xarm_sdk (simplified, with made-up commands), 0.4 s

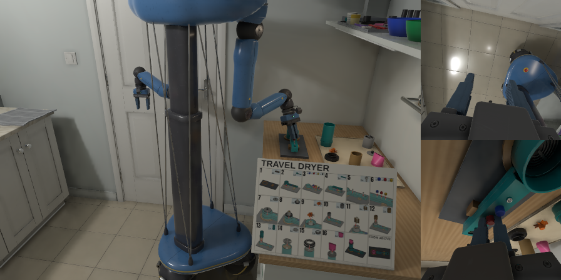R 338 -364 896, -12 -42 -90, 96 -28 0, 14. L 80 564 931, 0 0 -100, 50 -87 0, 56. Base. Camera -1067 -945 1547, 70 58 -42, 64 -77 0
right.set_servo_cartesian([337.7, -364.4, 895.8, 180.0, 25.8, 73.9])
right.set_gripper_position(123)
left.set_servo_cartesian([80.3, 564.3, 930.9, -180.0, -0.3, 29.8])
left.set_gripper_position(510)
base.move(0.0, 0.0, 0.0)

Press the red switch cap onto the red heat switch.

right.set_servo_cartesian([337.8, -364.3, 893.2, 179.9, 25.7, 74.0])
right.set_gripper_position(259)
left.set_servo_cartesian([80.3, 564.3, 930.7, -180.0, -0.3, 29.8])
base.move(-0.1, -0.1, 0.0)
